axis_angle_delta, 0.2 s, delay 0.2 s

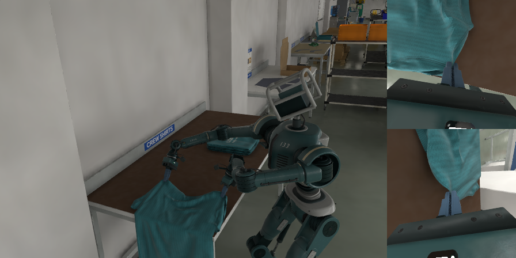R 606 -384 874, 44 49 -76, 51 56 66, 3. L 345 -145 866, 33 -9 -94, -66 -73 -16, 3. Base. Camera 852 1257 1829, -23 -90 -37, -96 27 -5

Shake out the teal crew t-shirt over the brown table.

right position: -0.1 -0.1 0.0; rotation: -0.98 0.18 0.11 0.1; gripper: 0.0
left position: -0.1 0.0 0.0; rotation: -0.76 0.63 -0.18 0.1; gripper: 0.5
base: -5.6 -6.1 -0.1
